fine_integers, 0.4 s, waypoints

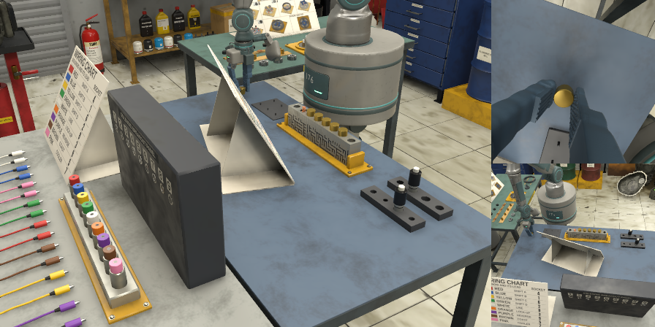R 358 -154 34, -1 1 -100, -100 -1 1, 24. Base. Camera 1175 1394 726, -40 -77 -50, -88 47 -2
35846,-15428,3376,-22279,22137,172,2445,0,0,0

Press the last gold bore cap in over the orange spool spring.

35747,-14357,5262,-22287,22130,166,0,14,-22,1
